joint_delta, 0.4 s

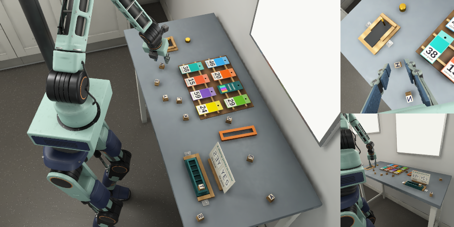R joints -90 45 -34 122 -74 -29 67, 242 465 74, 6 41 -91, 99 -15 0, 42. Torso joints 433. Base. Camera 448 -629 1199, -9 57 -82, 99 14 0

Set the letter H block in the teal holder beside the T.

R503520506496536494473500 B500500500
